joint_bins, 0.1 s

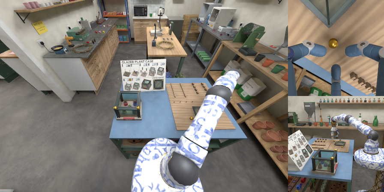R joints 35 61 -19 45 18 77 -62, 528 -419 980, -1 2 -100, 97 24 0, 36, tips 0 -26 132, 22 13 132, -22 13 132. Torso joints 583. Base. Head 0 49. Camera 19 150 1605, 66 0 -75, 0 -100 0

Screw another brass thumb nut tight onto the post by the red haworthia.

129 130 128 127 128 126 126 65 128 128 128 128 128 128 128 128 128 128 128 128 128 128 128
